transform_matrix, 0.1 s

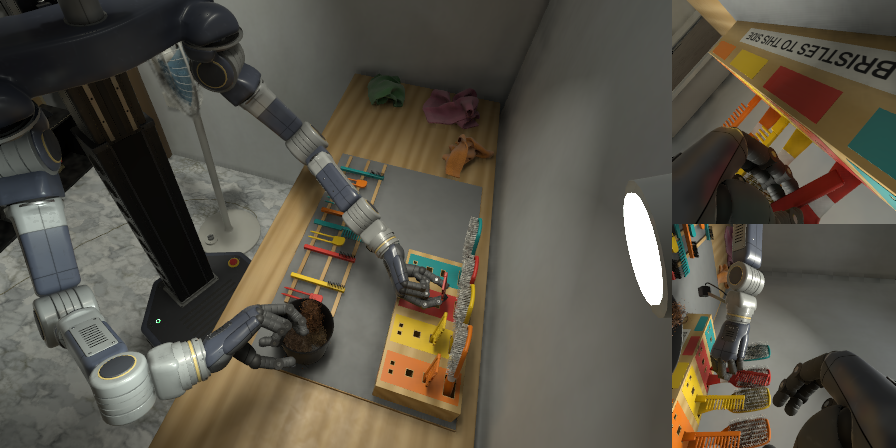R 625 -96 252, 72 51 -47, -37 86 35, 34, tips 15 22 124, 23 71 125, 6 71 125, -10 41 66, -21 39 60. L 735 225 138, 91 41 0, -39 87 30, 11, tips 15 -34 125, 22 -60 126, 5 -60 125, -10 -40 66, -22 -39 60. Base. Camera 815 -242 850, -40 49 -78, 75 66 4
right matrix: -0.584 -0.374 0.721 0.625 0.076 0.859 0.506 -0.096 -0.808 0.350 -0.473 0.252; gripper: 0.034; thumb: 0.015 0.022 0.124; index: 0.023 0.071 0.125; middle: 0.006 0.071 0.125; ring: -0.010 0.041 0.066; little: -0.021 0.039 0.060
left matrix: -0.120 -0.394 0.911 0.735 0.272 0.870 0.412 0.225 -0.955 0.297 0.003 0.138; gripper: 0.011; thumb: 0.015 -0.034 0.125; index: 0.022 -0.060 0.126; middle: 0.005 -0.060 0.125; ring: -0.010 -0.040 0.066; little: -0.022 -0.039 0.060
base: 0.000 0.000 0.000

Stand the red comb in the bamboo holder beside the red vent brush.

right matrix: -0.584 -0.373 0.721 0.625 0.076 0.859 0.506 -0.096 -0.808 0.350 -0.473 0.252; ring: -0.010 0.041 0.065
left matrix: -0.115 -0.396 0.911 0.735 0.268 0.871 0.412 0.224 -0.956 0.292 0.006 0.138; gripper: 0.000; thumb: 0.015 -0.052 0.119; index: 0.021 -0.051 0.123; middle: 0.005 -0.053 0.123; little: -0.021 -0.039 0.060
